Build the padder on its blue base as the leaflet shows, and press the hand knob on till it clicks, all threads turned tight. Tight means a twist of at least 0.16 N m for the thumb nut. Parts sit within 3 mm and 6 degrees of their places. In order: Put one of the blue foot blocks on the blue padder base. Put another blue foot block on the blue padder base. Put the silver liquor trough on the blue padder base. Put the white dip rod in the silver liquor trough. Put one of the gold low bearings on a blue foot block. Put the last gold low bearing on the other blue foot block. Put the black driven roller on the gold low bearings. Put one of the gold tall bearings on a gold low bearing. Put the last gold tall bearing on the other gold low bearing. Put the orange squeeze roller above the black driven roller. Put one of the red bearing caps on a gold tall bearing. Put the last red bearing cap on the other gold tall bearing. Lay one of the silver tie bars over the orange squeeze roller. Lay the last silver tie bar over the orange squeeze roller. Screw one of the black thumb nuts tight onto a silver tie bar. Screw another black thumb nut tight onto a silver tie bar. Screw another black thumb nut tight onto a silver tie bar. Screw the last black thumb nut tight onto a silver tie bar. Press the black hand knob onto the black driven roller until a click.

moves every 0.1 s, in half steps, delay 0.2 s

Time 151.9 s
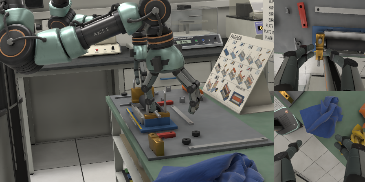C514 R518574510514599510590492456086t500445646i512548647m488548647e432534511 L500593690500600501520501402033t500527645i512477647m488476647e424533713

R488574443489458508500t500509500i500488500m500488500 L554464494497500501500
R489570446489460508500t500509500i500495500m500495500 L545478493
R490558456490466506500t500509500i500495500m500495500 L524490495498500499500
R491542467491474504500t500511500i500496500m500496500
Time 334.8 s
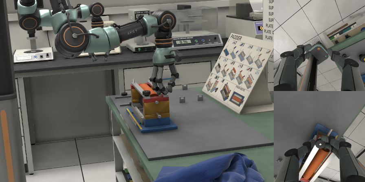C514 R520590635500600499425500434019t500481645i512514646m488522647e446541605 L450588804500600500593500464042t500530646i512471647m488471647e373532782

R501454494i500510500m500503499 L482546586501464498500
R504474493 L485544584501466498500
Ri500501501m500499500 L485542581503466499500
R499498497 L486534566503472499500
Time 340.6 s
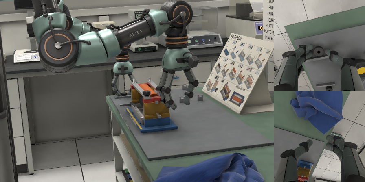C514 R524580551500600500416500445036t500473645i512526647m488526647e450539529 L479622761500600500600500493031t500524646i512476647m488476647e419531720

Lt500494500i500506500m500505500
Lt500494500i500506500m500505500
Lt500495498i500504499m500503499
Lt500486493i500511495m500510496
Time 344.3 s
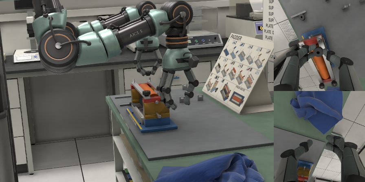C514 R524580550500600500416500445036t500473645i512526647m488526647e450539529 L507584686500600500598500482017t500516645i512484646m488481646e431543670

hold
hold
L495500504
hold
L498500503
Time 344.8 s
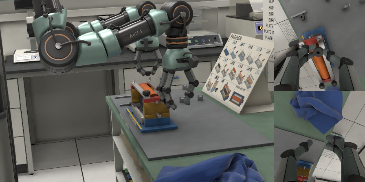C514 R524580550500600500416500445036t500473645i512526647m488526647e450539529 L507584686500600500598500482017t500516645i512484646m488481646e431543670

hold
hold
L500500512499502502500
L505502524500502504500
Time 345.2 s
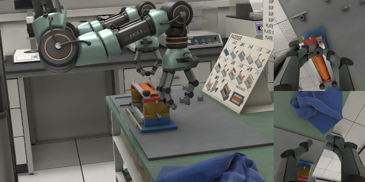C514 R524580550500600500416500445036t500473645i512526647m488526647e450539529 L507585687500600500598500482017t500516645i512484646m488481646e430543671

L508504527500500504500
L507504524498498503500
L503504515
L499504506500500500500
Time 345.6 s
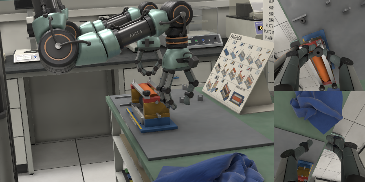C514 R524580550500600500416500445036t500473645i512526647m488526647e450539529 L508585691498600500598502482017t500516645i512484646m488481646e433543675

L497506501
L497508498
L498510499
L497512501t500478490
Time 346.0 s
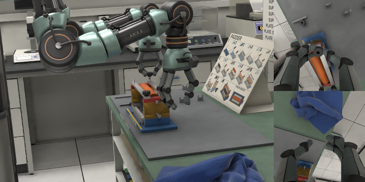C514 R524580550500600500416500445036t500473645i512526647m488526647e450539529 L509587693497600499598503482017t500516645i512484646m488481646e433542677

L497510501
hold
hold
L497500498
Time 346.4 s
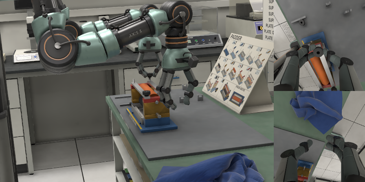C514 R524580550500600500416500445036t500473645i512526647m488526647e450539529 L509588692497600500598503482016t500516645i512484646m488481646e433542677

L497492496
hold
L497500498
L496508500
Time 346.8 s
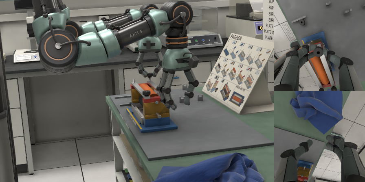C514 R525580550500600500416500445036t500473645i512526647m488526647e450539529 L509587692497600499598503482017t500517645i512484646m488482646e434543676

L496510500
L497506501
hold
hold
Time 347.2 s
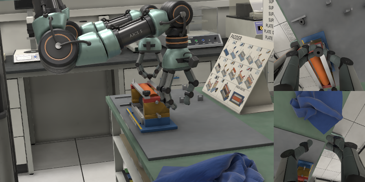C514 R524580550500600500416500445036t500473645i512526647m488526647e450539529 L508589692497600500598503482017t500517645i512484646m488482646e433543676

hold
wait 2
L497506501
L497512501500508500500
L498510499497548501500
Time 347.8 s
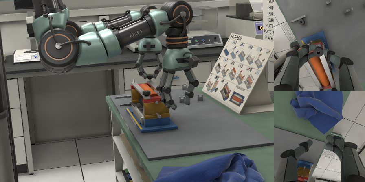C514 R524580550500600500416500445036t500473645i512526647m488526647e450539529 L508589692497600500598503482017t500517645i512484646m488482646e433543676

L497504498497592501500
L497504498496616500500
L497504498496622500500
L495504497496620500500
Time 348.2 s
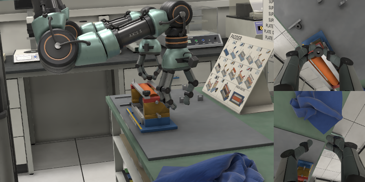C514 R524580550500600500416500445036t500473645i512526647m488526647e450539529 L508590692497600500588503452017t500517645i512484646m488482646e433543676

L495504497496620500500
L494504499496620500500
L494504499496622500500
L493504501496620500500
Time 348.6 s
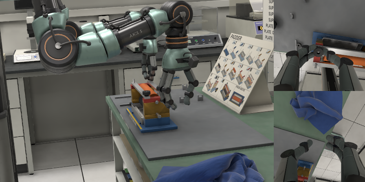C514 R524580550500600500416500445036t500473645i512526647m488526647e450539529 L508590691497600500508500400017t500517645i512484646m488482646e433543676

L493504501496620500500
L492504502496622500500
L492504502497620501500
L494504503496622503500
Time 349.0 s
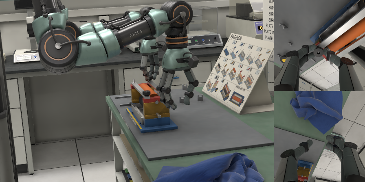C514 R524580550500600500416500445036t500473645i512526647m488526647e450539529 L508590691497600500437498422017t500517645i512484646m488482646e432543676

L493504505495620502500
L494504506495622502500
L494504506496622500500
L494504506497620501500
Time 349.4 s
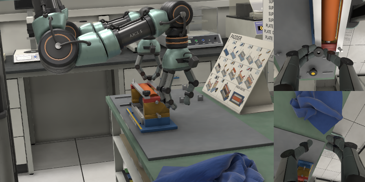C514 R524580550500600500416500445036t500473645i512526647m488526647e450539529 L507590691497600500400497498017t500517645i512484646m488482645e432543676

L496504507497622501500
L497502505497618501500
L499502506496620500500
L499504506496622500500
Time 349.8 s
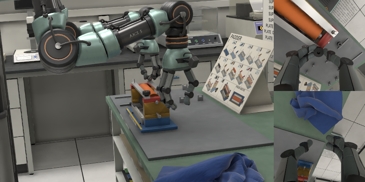C514 R524580550500600500416500445036t500473645i512526647m488526647e450539529 L507590692497600500434498575017t500517645i512484646m488482645e432543676

L500502504497620501500
L501502503497620501500
L501502503497618501500
L501502503496622500500
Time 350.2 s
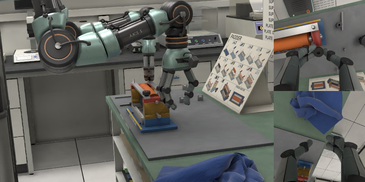C514 R524580550500600500416500445036t500473645i512526647m488526647e450539529 L507590692497600500516501599017t500517645i512484646m488482645e432543677

L502502501496614500500
L499502502497574501500
L499502502500528500500
L499502502500506500500
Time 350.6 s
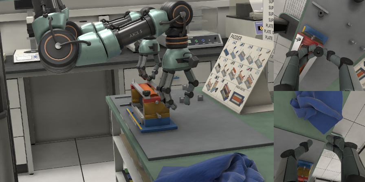C514 R524580550500600500416500445036t500473645i512526647m488526647e450539529 L508590692497600500588503548017t500517645i512484646m488482646e433543677

hold
Lt500482493i500514495m500515495
Lt500494498i500505499m500505499
L499502502500502500500t500501500i500499500m500499500
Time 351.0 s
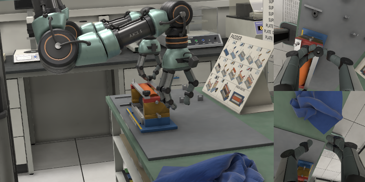C514 R524580550500600500416500445036t500473645i512526647m488526647e450539529 L508590692497600500590503543017t500517645i512484646m488481646e433543677

L497500501499504497500t500502500i500498500m500498500
L496498500501494494500t500503500i500497500m500497500
L496498500501454494500t500504500i500497500m500497500
L496498500501410498500t500506500i500495500m500495500
L496498503500390500500m500498500
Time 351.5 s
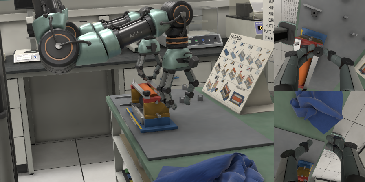C514 R525580550500600500416500445036t500473645i512526647m488526647e450539529 L508590692499600500588500547023t500520645i512481647m488478646e432543676

L496498503500384500500
L497498501500384500500
L496498500500382500500
L496498500500382500500
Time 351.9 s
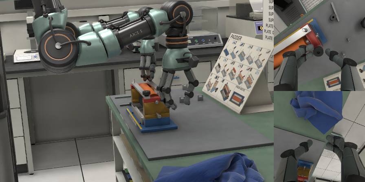C514 R524580550500600500416500445036t500473645i512526647m488526647e450539529 L508590692500600500528500596032t500525645i512477647m488475646e431543677

L496500500500384500500
L496498500500386500500
L496498500500384500500
L496498500501382498500
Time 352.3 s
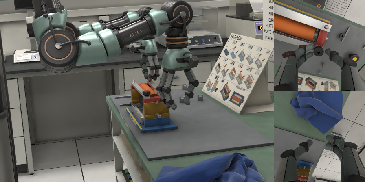C514 R524580550500600500416500445036t500473645i512526647m488526647e450539529 L507590692500600500446500584032t500525645i512476647m488476646e430543676

L497500498501382498500
L497500498500384500500
L498498499500384500500
L498498499500386500500
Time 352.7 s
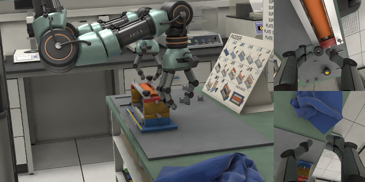C514 R524580550500600500416500445036t500473645i512526647m488526647e450539529 L507590692500600500401500514032t500525645i512476647m488476646e430544676

L499498497498382499500
L499498497498382499500
L500498500500384500500
L500498500500386500500
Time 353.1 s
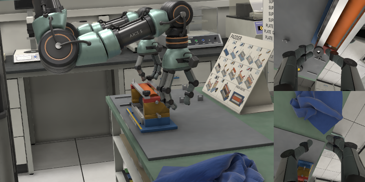C514 R524580550500600500416500445036t500473645i512526647m488526647e450539529 L507590691500600500424500435032t500525645i512476647m488476646e430544676

L500500500500384500500
L500498500500382500500
L500498500500382500500
L499498502500382500500
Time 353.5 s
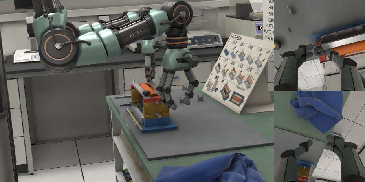C514 R524580550500600500416500445036t500473645i512526647m488526647e450539529 L508591691500600500497500400032t500525645i512476647m488476646e430543676

L499498502500382500500
L499498502500384500500
L499498502500386500500
L498498503500384500500
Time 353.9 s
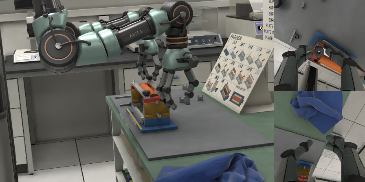C514 R524580550500600500416500445036t500473645i512526647m488526647e450539529 L508590691500600500574500433032t500525645i512476647m488476646e431543676

L499498502500416500500
L499500502502464501500
hold
hold
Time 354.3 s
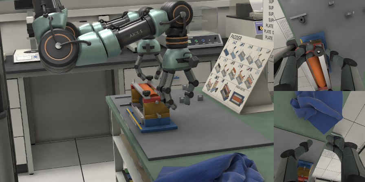C514 R524580550500600500416500445036t500473645i512526647m488526647e450539529 L508590692500600500600500494032t500525645i512476647m488476646e431543676

Lt500499500i500502500m500501500
Lt500495500i500505500m500504500
hold
Lt500495500i500505500m500504500
Lt500495500i500505500m500504500
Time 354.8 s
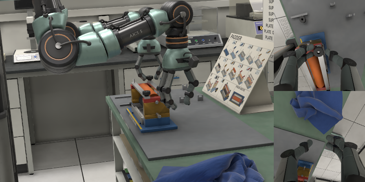C514 R524580550500600500416500445036t500473645i512526647m488526647e450539529 L508590692499600500600501495027t500523645i512479647m488477646e431543676

Lt500495500i500505500m500504500
Lt500501500i500501500m500504500
Lt500494498i500505498m500504499
Lt500484493i500512495m500510496
Lt500475488i500519492m500517493
Lt500475488i500519492m500518493
L498496499498534499500
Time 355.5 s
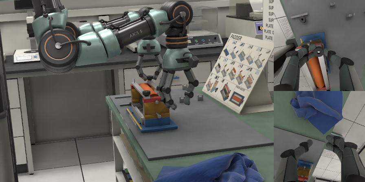C514 R524580550500600500416500445036t500473645i512526647m488526647e450539529 L508591692500600500600501495018t500518645i512483646m488482646e431543676

L497496498498580499500i500519492m500518493
L497496498501608498500
L497496498501616498500
L496496500500616500500t500478490i500518493m500517494
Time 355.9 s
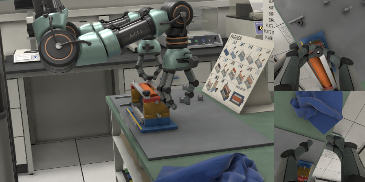C514 R525580550500600500416500445036t500473645i512526647m488526647e450539529 L508591692500600500595500469016t500516645i512484646m488483646e431543676

L496496500500616500500t500477489i500519492m500518493
L495496502500618500500t500479490i500517493m500516494
L495496502500614500500t500477488i500519492m500517493
L495496502500616500500
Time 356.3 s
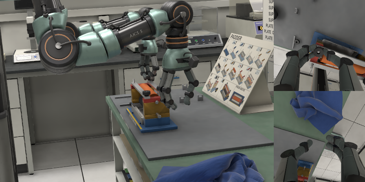C514 R525580550500600500416500445036t500473645i512526647m488526647e450539529 L508591691500600500539500408016t500516645i512484646m488483646e431543675

L495496502500618500500
L495496504500616500500
L495496504500616500500
L495496504500616500500
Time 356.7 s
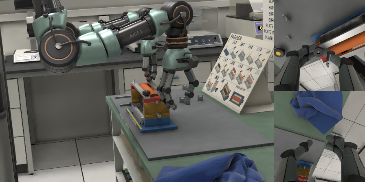C514 R525580550500600500416500445036t500473645i512526647m488526647e450539529 L508591691500600500457500410016t500516645i512484646m488483646e430543675

L497496505500618500500
L497496505500618500500
L497496505500616500500
L500496504500614500500
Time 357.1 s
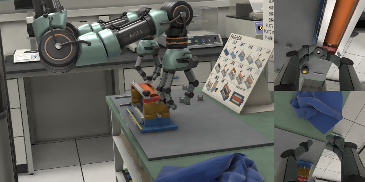C514 R524580550500600500416500445036t500473645i512526647m488526647e450539529 L507591691500600500404500472016t500516645i512484646m488483646e430544675

L500496504500614500500
L500496504500618500500
L501496503500616500500
L501496503500616500500
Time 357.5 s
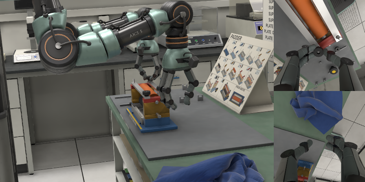C514 R524580550500600500416500445036t500473645i512526647m488526647e450539529 L507591692500600500416500554016t500516645i512484646m488483646e430544676

L501496503500616500500
L502496501500618500500
L502496501500616500500
L500494500500616500500
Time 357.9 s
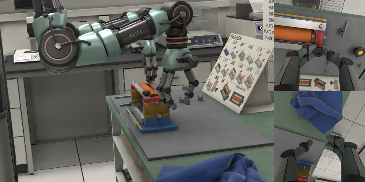C514 R524580550500600500416500445036t500473645i512526647m488526647e450539529 L507591692500600500495500600016t500516645i512484646m488483646e430543676

L500494500500618500500
L501496498500618500500
L499494497501594498500
L498494499501550498500
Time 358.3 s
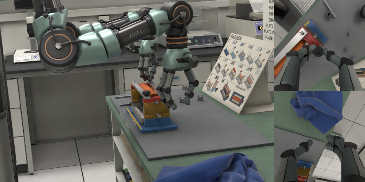C514 R525580550500600500416500445036t500473645i512526647m488526647e450539529 L508591692500600500564500577016t500516645i512484646m488483646e431543676

hold
Lt500482492i500515495m500514495
Lt500484493i500513495m500512495
hold
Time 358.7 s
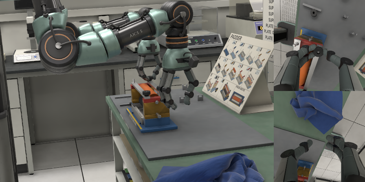C514 R524580550500600500416500445036t500473645i512526647m488526647e450539529 L508591692500600500590500543016t500516645i512484646m488483646e431543676

hold
L498492499
hold
Lt500483493i500514495m500514495
Lt500480491i500516494m500516494
Lt500478489i500518492m500518493
Lt500480491i500517494m500516494
L498492499500502500500t500492497i500507498m500507498
Lt500501500i500499500m500499500
L498492499498502499500t500502500i500498500m500498500
L498494499498498499500t500503500i500497500m500497500
